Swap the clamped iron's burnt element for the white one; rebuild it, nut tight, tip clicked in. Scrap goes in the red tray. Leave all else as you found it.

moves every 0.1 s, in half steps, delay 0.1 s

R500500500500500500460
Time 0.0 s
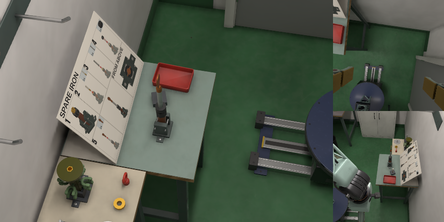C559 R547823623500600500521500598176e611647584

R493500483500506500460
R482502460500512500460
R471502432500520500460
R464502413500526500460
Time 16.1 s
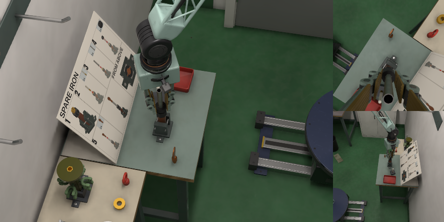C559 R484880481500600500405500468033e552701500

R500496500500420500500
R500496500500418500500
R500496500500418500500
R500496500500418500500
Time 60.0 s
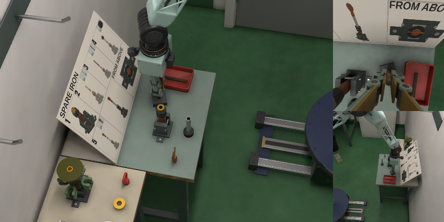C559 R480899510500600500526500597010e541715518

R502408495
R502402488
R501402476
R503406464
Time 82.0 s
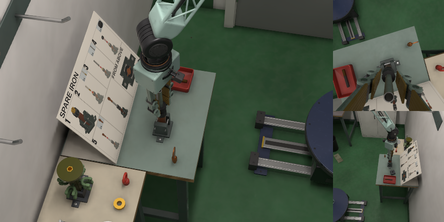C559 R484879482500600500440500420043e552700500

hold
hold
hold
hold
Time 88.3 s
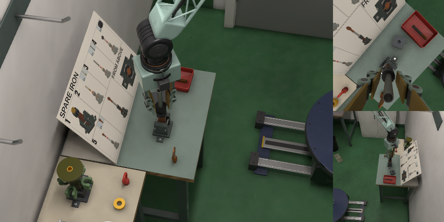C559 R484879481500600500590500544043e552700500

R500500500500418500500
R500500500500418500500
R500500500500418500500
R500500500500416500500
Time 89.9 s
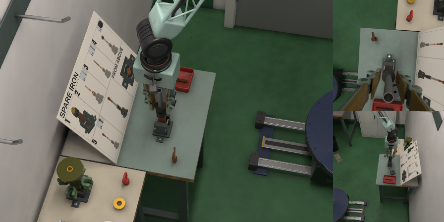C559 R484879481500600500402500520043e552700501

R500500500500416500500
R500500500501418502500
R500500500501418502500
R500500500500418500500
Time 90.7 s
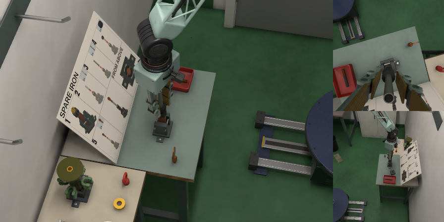C559 R484879481500600500444500417043e552700500

R500500500500500500500
hold
R500500500500500500481
hold
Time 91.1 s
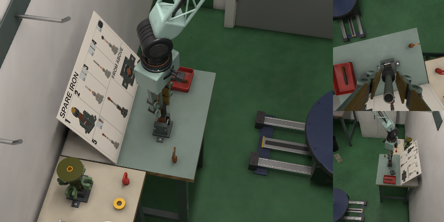C559 R484879481500600500445500416043e552700500

hold
hold
hold
hold
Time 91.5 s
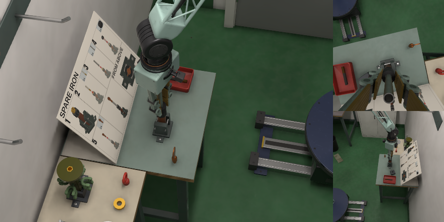C559 R484879481500600500445500416034e552700500

R500498500500514500500
R500498500500546500500
R500500500500572500500
R500500500500582500500
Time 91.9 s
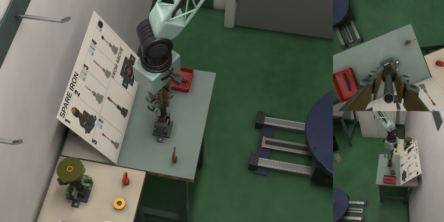C559 R484879481500600500428500431033e552700500

R500500500500582500500
R500500500500582500500
R500500500500582500500
R500500500500584500500
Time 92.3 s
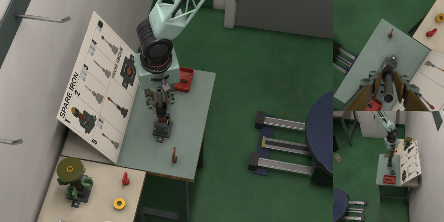C559 R484879481500600500401500485033e552700500

R500500500500584500500
R500500500500584500500
R500500500500582500500
R500500500500582500500
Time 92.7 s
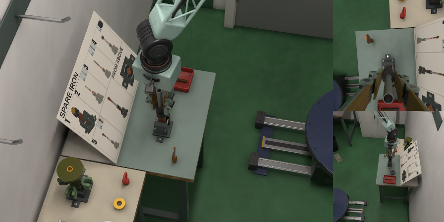C559 R484879481500600500411500546033e552700500

R500500500500584500500
R500500500500584500500
R500500500500582500500
R500500500500582500500
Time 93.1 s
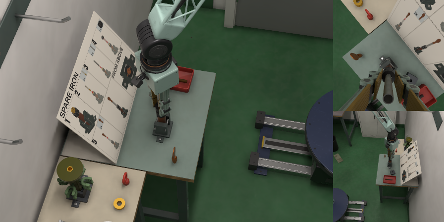C559 R484879481500600500455500589033e552701500

R500500500500582500500
R502500499500582500500
R502500499500584500500
R502500499500584500500
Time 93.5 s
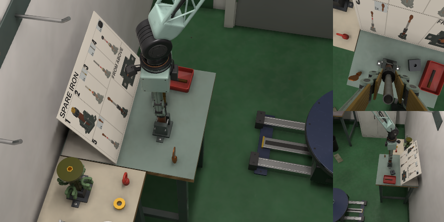C559 R484880482500600500515500599033e552701500

R502498499500582500500
R502498499500582500500
R502498499500584500500
R502500499500584500500
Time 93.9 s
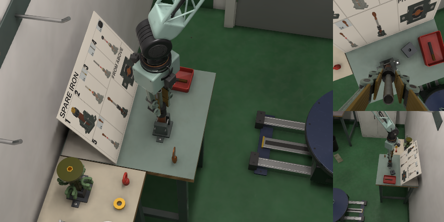C559 R484880482500600500570500571033e552701500

R502500499500582500500
R502500499500582500500
R502500499500582500500
R502500499500584500500
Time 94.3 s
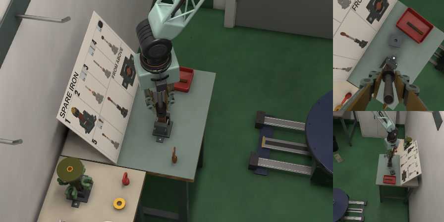C559 R484880482500600500599500517033e552701500

R499500498500584500500
R499500498500582500500
R499500498500582500500
R499500498500584500500
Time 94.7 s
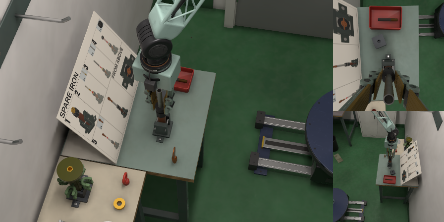C559 R484880482500600500590500456033e552701500

R500500500500584500500
R499500498500582500500
R499500498500558500500
R499498498500524500500
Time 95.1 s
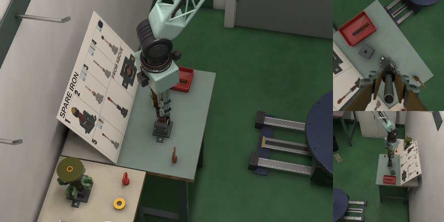C559 R484880482500600500549500413033e552701500

hold
hold
R500498500500500500510
R500498500500500500509
hold
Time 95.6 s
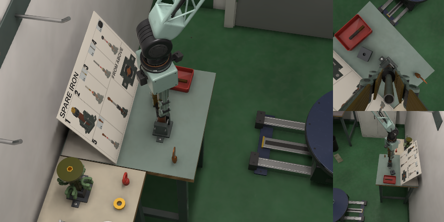C559 R484880482500600500544500410034e552701500

hold
R500502500500488500500
R500502500500458500500
R500500500500430500500
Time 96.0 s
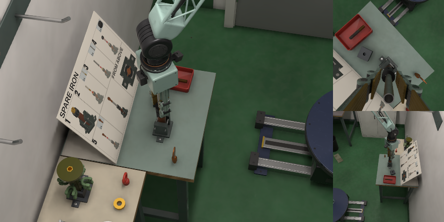C559 R484879481500600500545500411043e552700500

R500500500500418500500
R500500500500416500500
R500500500500416500500
R500500500500418500500
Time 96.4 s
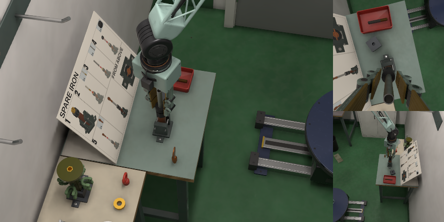C559 R484880481500600500587500451043e552701500

R500500500500418500500
R500500500500418500500
R500500500500416500500
R500500500500416500500
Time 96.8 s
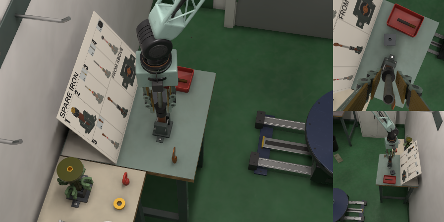C559 R484880481500600500599500511043e552701500

R500500500500418500500
R500500500500418500500
R500500500500418500500
R500500500500418500500
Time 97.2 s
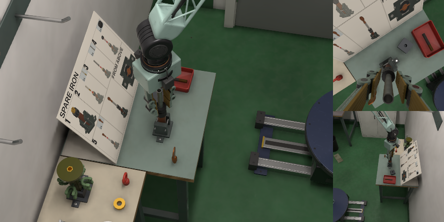C559 R484880481500600500574500567043e552700500

R500500500500418500500
R500500500500416500500
R500500500500416500500
R500500500500418500500
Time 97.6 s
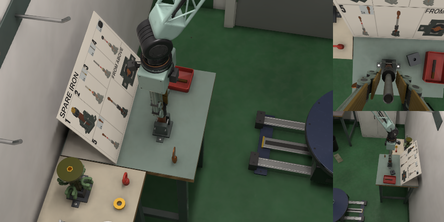C559 R484880481500600500521500598043e552700500

R500500500500418500500
R500500500500418500500
R500500500500416500500
R500500500500416500500
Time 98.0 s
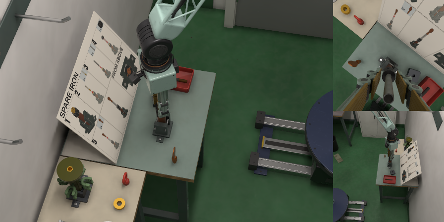C559 R484880481500600500468500595043e552701500

R500500500500418500500
R500500500500418500500
R500498500500418500500
R498500501500416500500
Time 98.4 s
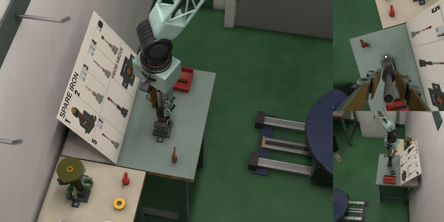C559 R484880481500600500414500551043e552701500

R498500501500416500500
R500500500500418500500
R502500499500418500500
R500500500500418500500
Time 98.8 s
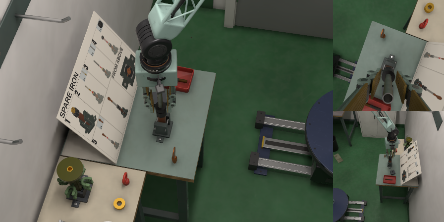C559 R484880481500600500400500492043e552701500

R500500500500418500500
R500500500500416500500
R500500500500416500500
R500500500500438500500
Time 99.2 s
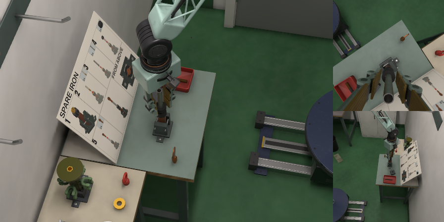C559 R484880481500600500424500435043e552701500

hold
hold
R500500500500500500500
hold
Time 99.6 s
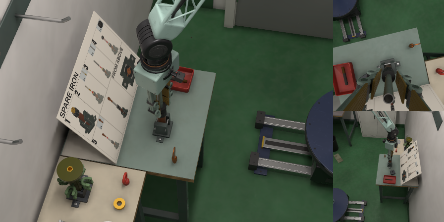C559 R484880481500600500445500417043e552701500

R500500500500500500481
hold
hold
hold
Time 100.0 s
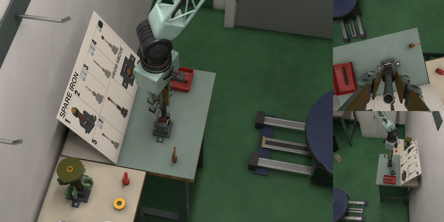C559 R484880481500600500445500416034e552701500

hold
R500500500500522500500
R500500500500556500500
R500500500500576500500
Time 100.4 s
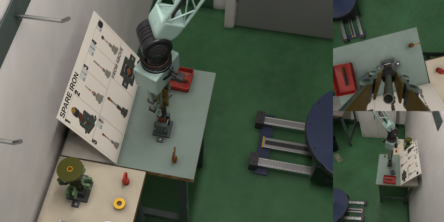C559 R484880481500600500444500417034e552701500

R500500500500582500500
R500500500500582500500
R500500500500582500500
R500500500500582500500
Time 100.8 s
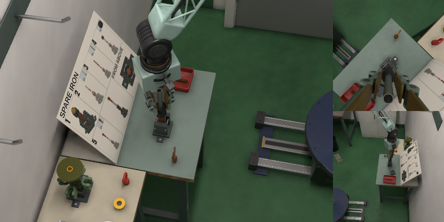C559 R484880481500600500406500467033e552701500

R500500500500582500500
R500500500500582500500
R500500500500582500500
R501500502500582500500
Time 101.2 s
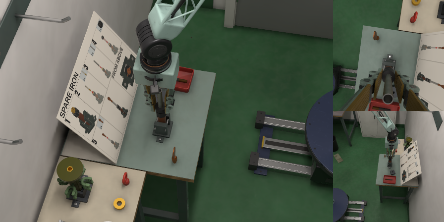C559 R484880481500600500404500528033e552701500

R501500502500582500500
R500500500500582500500
R502500499500582500500
R502500499500582500500
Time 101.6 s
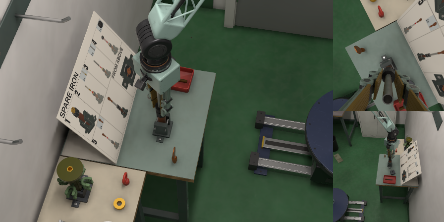C559 R484880481500600500437500578033e552701500

R502500499500582500500
R502500499500582500500
R502500499500582500500
R502500499500582500500
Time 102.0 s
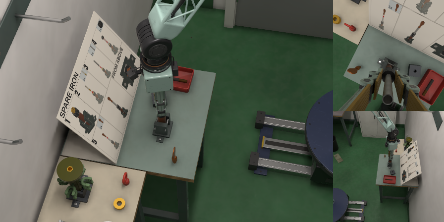C559 R484880482500600500494500600033e552701501

R502500499500582500500
R502500499500582500500
R502500499500580500500
R502500499500582500500
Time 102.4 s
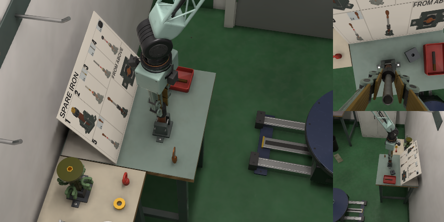C559 R484880482500600500553500585033e552701501

R502500499499582498500
R501500497499582498500
R501500497499582498500
R501500497499572498500
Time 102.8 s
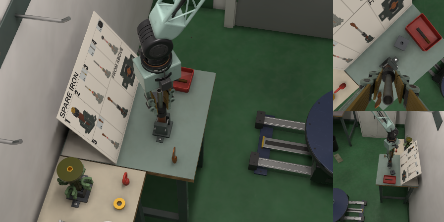C559 R484880482500600500592500539033e552700500

R499500498499556498500
R499500498499544498500
R499500498499542498500
R499500498499534498500
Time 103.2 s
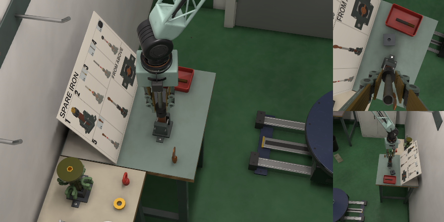C559 R484880482500600500600500500033e552701500

hold
hold
R500500500500506500510
R500500500500504500508
